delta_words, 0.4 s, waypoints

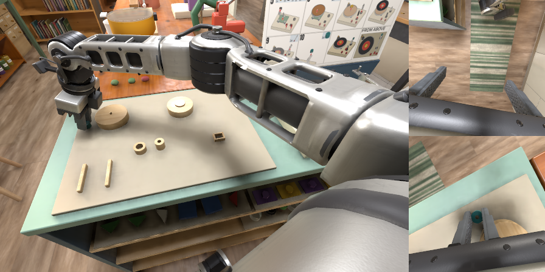R -331 355 373, -35 94 2, 4 0 100, 19. L -431 177 -52, 0 100 0, 4 0 -100, 110. Base. Head -32 48. Camera 387, 0 74 67, 100 0 0

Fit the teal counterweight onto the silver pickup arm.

R right 107 up 92 away 11 cw 10 close 19 L right 0 E501500
